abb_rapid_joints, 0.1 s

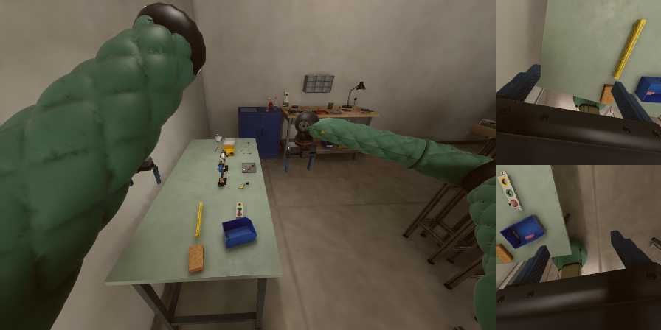R joints 85 58 -79 110 -91 97 -127, 738 -321 376, 1 0 -100, -2 -100 0, 95. L joints 123 -20 141 97 57 53 129, 814 373 314, 0 0 -100, 0 -100 0, 110. Torso joints 852. Camera 154 -18 783, 84 -11 -53, -13 -99 0
T_ROB_R: MoveAbsJ [84.8,57.8,-78.9,110.0,-91.5,96.9,-126.9], vmax, fine, tool0;
T_ROB_R: g_MoveTo 95.0;
T_ROB_L: MoveAbsJ [123.1,-20.5,141.2,97.2,57.2,53.4,128.7], vmax, fine, tool0;
T_ROB_L: g_MoveTo 110.0;
Set_torso [852.0];

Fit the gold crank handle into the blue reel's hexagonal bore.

T_ROB_R: MoveAbsJ [84.4,53.0,-79.1,104.8,-93.6,96.2,-125.5], vmax, fine, tool0;
T_ROB_R: g_MoveTo 85.0;
